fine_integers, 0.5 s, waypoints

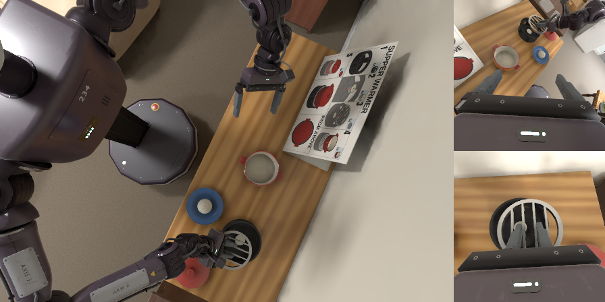R 615 -200 100, 67 6 -74, 9 -100 1, 28. L 470 222 312, 20 -70 -68, -74 -57 36, 110. Camera 480 19 1099, -4 8 -100, 89 46 0
61473,-19974,10020,-29042,-1373,-11152,2849,47003,22159,31241,22383,-9067,6518,11000

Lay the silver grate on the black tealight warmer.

62171,-18796,9760,-29021,-1383,-11153,1778,47004,22056,31251,22393,-9068,6511,11000
